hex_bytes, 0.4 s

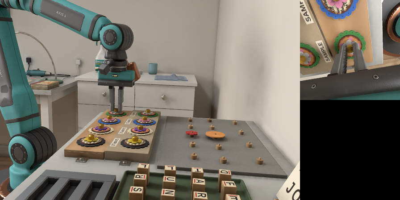R -103 222 927, 0 100 0, -99 0 11, 14. Camera 264, 1 21 98, 100 -3 0

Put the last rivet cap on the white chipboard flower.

800800800800800800BC9
